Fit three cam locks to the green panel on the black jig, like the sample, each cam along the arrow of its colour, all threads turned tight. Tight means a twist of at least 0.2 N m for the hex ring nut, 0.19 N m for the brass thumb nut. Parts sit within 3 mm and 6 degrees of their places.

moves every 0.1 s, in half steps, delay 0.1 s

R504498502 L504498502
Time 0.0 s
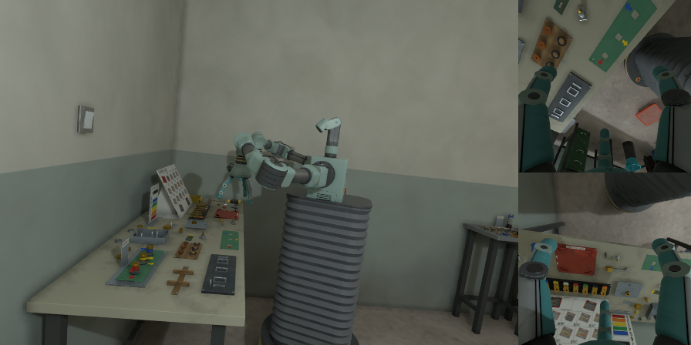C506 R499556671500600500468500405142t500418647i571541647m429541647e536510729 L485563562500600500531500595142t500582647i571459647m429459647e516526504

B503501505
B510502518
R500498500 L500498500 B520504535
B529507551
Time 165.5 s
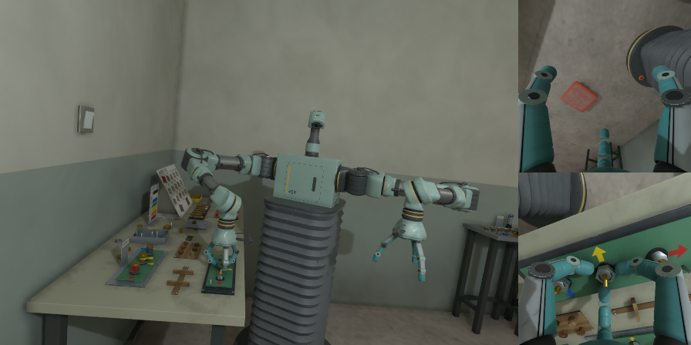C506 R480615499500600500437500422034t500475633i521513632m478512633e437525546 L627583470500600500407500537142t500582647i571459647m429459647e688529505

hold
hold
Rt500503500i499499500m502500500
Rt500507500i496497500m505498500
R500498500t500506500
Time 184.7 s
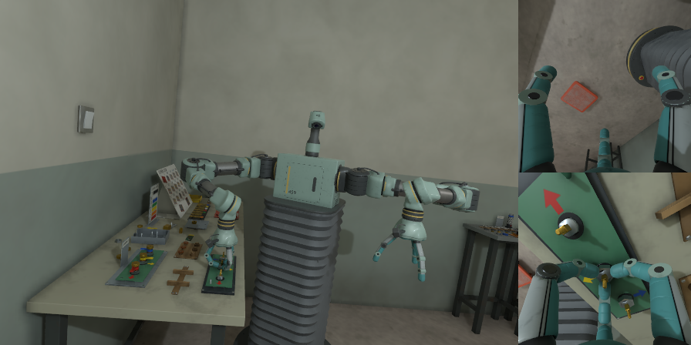C506 R480615498500600500456500590019t500482632i515509632m485509632e435538550 L627583470500600500407499537142t500582647i571459647m429459647e688529505

R500500504500640500500
R500500504500642500500
R500500504500642500500
R500500504500642500500
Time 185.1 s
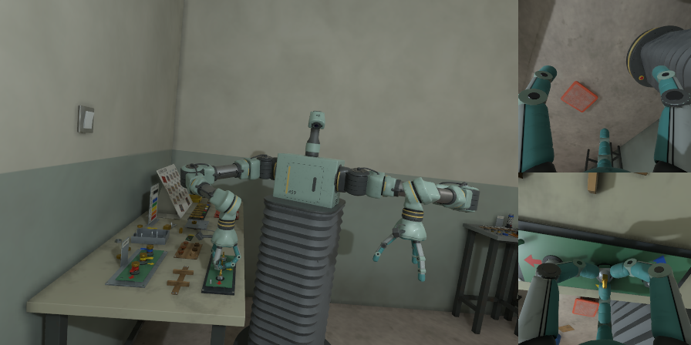C506 R480615498500600500539500592019t500483632i515509632m485509632e435544551 L627583470500600500407499537142t500582647i571459647m429459647e688529505

R500500504500640500500
R500500504500640500500
R500500504500640500500
R500500504500640500500i476486477m524485477
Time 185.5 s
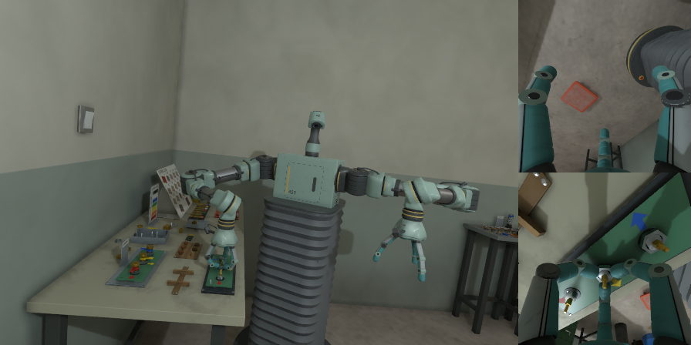C506 R480615498500600500595500530019t500483632i515509632m485509632e435551553 L627583470500600500407499537142t500582647i571459647m429459647e688529505

R500502504500640500500
R500502504500640500500
R500502504500640500500
R500502504500632500500
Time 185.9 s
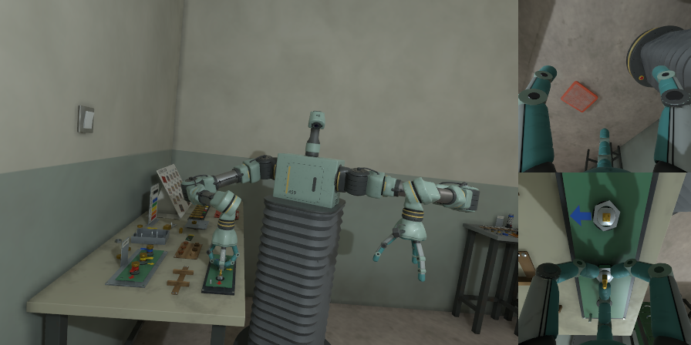C506 R480616498500600500585500448019t500483632i515509632m485509632e437559555 L627583470500600500407499537142t500582647i571459647m429459647e688529505

R500502504500592500500
R500500504500546500500
hold
hold
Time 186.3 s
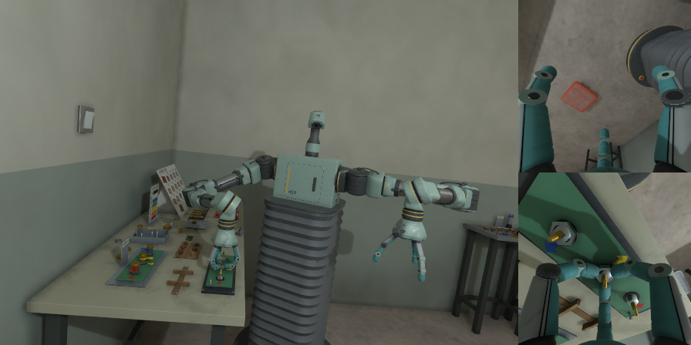C506 R480616498500600500539500408019t500483632i515509632m485509632e439564555 L627583470500600500407499537142t500582647i571459647m429459647e688529505

hold
Rt500509494i486492490m514491490
Rt500499500i499500500m501500500
Rt500498500i501501500m499501500
Rt500497500i503501500m498501500
Rt500496500i504502500m497502500
Rt500495500i505503500m495503500
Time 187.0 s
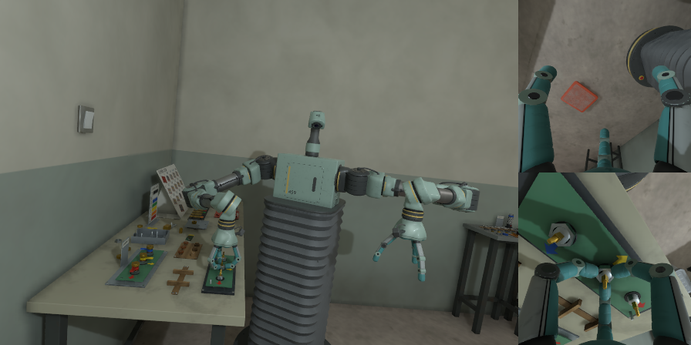C506 R480616499500600500538500408022t500481632i516510632m484510632e439564555 L627583470500600500407499537142t500582647i571459647m429459647e688529505

Ri504502500m494503500
Rt500497501m496502501
Rm499500501
hold
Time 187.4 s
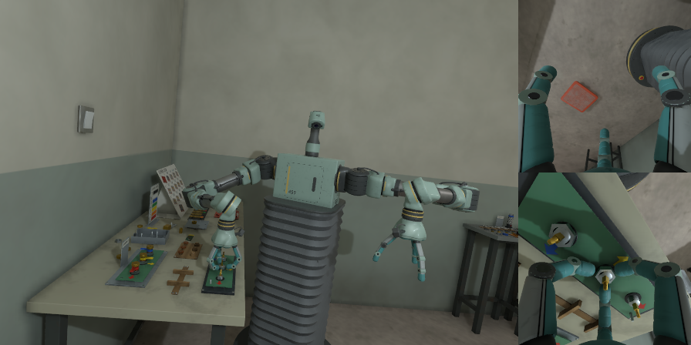C506 R480616499500600500539500408033t500476632i521512632m478513632e439564555 L627583470500600500407499537142t500582647i571459647m429459647e688529505

R500498500500474500500
R498496502500428498500
R498496502500386498500
R498496504500364500500
